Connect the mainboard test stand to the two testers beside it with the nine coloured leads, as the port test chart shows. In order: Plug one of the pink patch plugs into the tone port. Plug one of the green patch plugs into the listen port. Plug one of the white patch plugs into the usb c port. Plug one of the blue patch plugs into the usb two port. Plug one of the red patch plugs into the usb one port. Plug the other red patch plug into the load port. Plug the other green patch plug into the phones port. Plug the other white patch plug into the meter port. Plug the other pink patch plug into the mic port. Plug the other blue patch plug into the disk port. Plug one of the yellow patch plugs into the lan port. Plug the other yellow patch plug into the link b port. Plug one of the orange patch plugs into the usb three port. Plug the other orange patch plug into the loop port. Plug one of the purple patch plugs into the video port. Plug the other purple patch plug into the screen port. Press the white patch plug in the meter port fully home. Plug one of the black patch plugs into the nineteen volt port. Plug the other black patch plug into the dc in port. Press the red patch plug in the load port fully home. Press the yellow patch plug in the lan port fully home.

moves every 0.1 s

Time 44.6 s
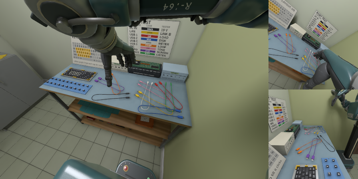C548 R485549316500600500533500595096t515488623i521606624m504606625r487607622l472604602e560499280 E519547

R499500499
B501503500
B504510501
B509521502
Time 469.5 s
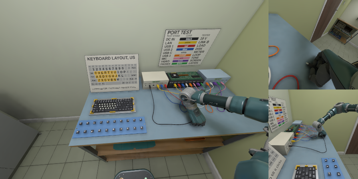C545 R602644319524597510541500409003t517533606i518558608m507543574r490540566l479539559e614557277 E496545

R499499499t500503500i499500500
R499494499t501505497i501494497m500500499r500500499l500500499
R499486499t502511493i503488492m500500497r500500497l500500498
R499473499t502513492i503485491l501500497
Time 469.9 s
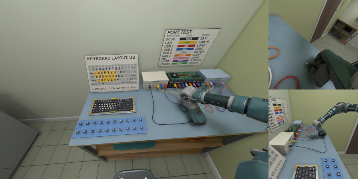C545 R602640318524597510541500409000t518536605i519556607m507543572r490540564l479539558e614557276 E496545

R498464500500499500500t501509495i502491494m500500497r500500497
R494463508500492500500t500507497i502492496m500500497r500500497l501501497
R490468519500483500500t500508496i501491495m500500497r500500497
R485480530500475499500t501510495i502489494m500500497r500500497l500500498e492490514
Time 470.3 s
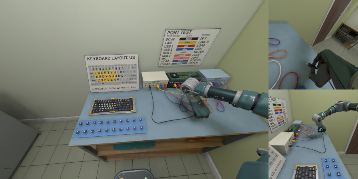C545 R600626324521597514555500416000t518536605i519556607m507544569r490540560l479540554e615553275 E496545

R482491536500470499500t500507497i501492496m500500497r500501497l500500498e488490520
R481497538500467499500i502491495m500500497l500500498
R481498538501466500500m500500497r500501498l500501498
R481498538501466500500t501510495i502490493m500500497
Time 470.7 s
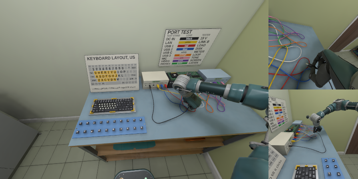C545 R592625340513597522587500450000t517535606i519556608m507544565r490541557l479540552e610549282 E496545

R481498539501467500500t501512494i502488492m500501498r499501499l500501499
R481498539501467500500t502513493i503486491r499501499l500501499
R481499539501467500500t502515492i503485490m500501499
R484504539501473500500t502517490i503483488r500501499
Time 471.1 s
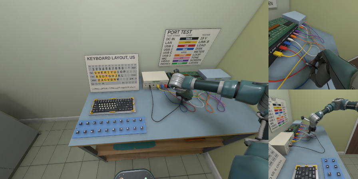C545 R584625357501597525600500494000t518536606i519555608m507545563r490542556l478542551e607548287 E496545

R488509538501480500500e486500517
R492512531501489500500r500501499e486501516
R496511522e487505515
R499508511
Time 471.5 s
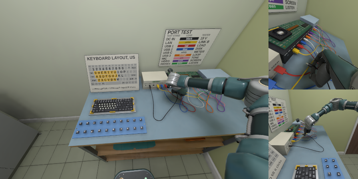C545 R581630369498597525600500507000t518536606i519556608m507545563r490543556l478542551e602550293 E496545

Rt502515492i503485490
Rt501511495i502488493
Rt501506497i502492495m500501499r500501499
hold
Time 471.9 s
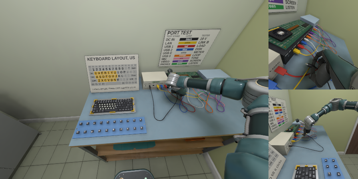C545 R581631369498597526600500507000t518535606i521555608m507546562r490543555l478542551e601550294 E496545

Ri499492495
Rm500499501
hold
hold
hold
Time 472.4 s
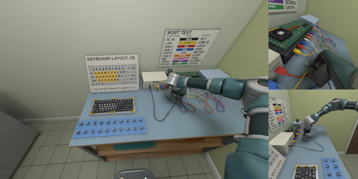C545 R581631369498597526600500507000t518535606i519555608m507545563r490543555l478542551e601550294 E496545

R499499504499501497500e494506506
R498499509499501494500e487506513
R497500513498502491500
R497499514498502490500
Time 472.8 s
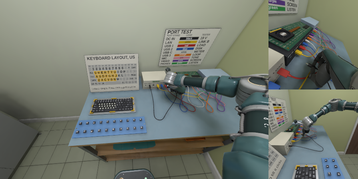C545 R581630372503597525600495506000t518535606i519555608m507545563r490543555l478542551e596550298 E496545

R497500514497503490500
R498499515497503490500
R498501517498503490500
R498502518498502491500
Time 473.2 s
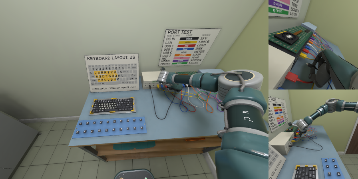C545 R581630378518596520598481503000t518535606i519555608m507545563r490543555l478542551e586553306 E496545

R498503517
R498504514500500498500
R499502508
hold
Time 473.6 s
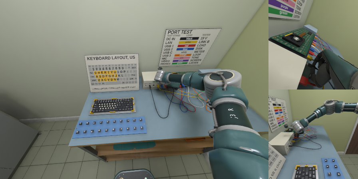C545 R581632385524595518597475502000t518535606i519555608m507545563r490543555l478542551e579556309 E496545

hold
hold
hold
R499499500500500501500
R499499501500501502500
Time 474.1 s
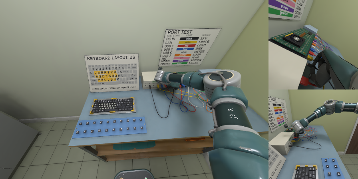C545 R581632385524595519597475502000t518535606i519555608m507545563r490543555l478542551e579555309 E496545

R499499501499501503500
R498499500499500503500
R499499500499500503500
R499499500500500503500
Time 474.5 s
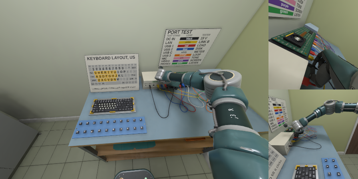C545 R581632386520596517598479501000t518535606i519555608m507545563r490543555l478542551e579556309 E496545

R499499501500501503500
R499499502
R498499504500500501500
R498499504
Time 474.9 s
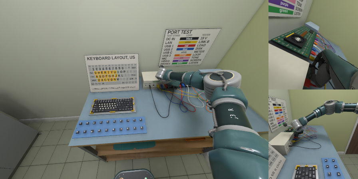C545 R581632387517597517598482500000t518535606i519555608m507545563r490543555l478542551e579556310 E496545

Rt501509496i502491494r500500501
R499499501500500500500t502511495i503489493
Rt502513494i503487491
Rt502515493i503486490
Rt503516491i504484488
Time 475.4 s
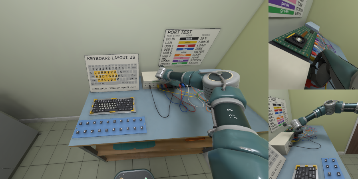C545 R580632388517597517599483501000t517535606i519555608m507545563r490543556l478542551e579556310 E496545

Rt503518490i504482487
hold
R499499501t503519489i504482486
R498499502500501500500i504481485
